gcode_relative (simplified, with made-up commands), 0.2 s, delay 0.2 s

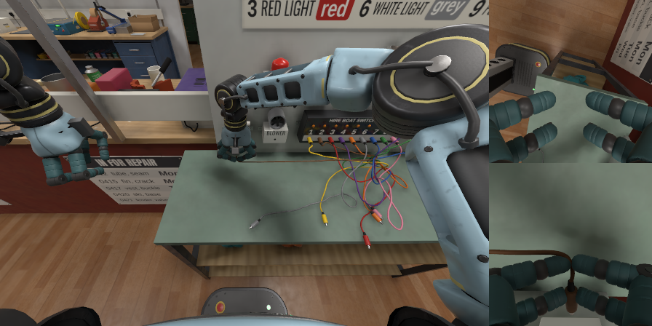R 503 24 109, 2 0 -100, -3 100 0, 0, tips 19 -7 108, 19 9 109, -19 12 108, -19 -11 108. L 363 328 221, 0 0 -100, 96 27 0, 25, tips 19 21 109, 19 -21 109, -19 -21 109, -19 21 109. Base. Head 0 48. Camera 132 1 502, 67 0 -75, 0 -100 0

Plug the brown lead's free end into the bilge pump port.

T1 G91 G1 X1.2 Y-0.5 Z-0.4
T2 G91 G1 X0.0 Y0.0 Z0.0 A0.0 B0.0 C0.0 S25.7
